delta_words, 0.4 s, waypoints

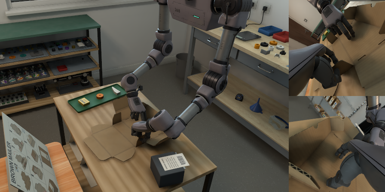R 3 944 1199, -11 99 -11, 60 -2 -80, 72, tips 15 2 124, 24 89 125, 5 89 125, -11 41 65, -27 37 58. L 16 923 1024, -20 98 -8, 64 7 -76, 0, tips 16 -37 108, 21 -50 110, 5 -45 63, -12 -43 56, -28 -40 51. Base. Camera 1742, 2 54 84, 100 -4 0

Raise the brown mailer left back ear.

R right 4 down 16 away 6 ccw 1 close 3t501503501i500500501m500499500r500500500l500500500 L right 20 up 10 away 15 tipaway 0t503479487i498521481m500501501r500501500l500499500 B500500500
